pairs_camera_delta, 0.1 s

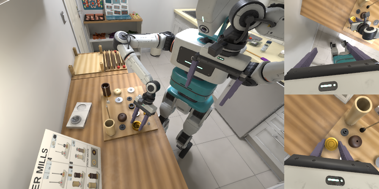R -33 179 774, -35 84 41, -71 -52 47, 57. L 237 -9 496, -4 70 71, -73 -51 46, 128. Base. Camera 719, 4 -70 -71

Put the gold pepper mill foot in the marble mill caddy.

R: position x=+4 y=-8 z=-2 rotation rx=+0.0 ry=+0.0 rz=+0.0 grip=-12 | base forward=+0 left=+0 turn_left=+0.0
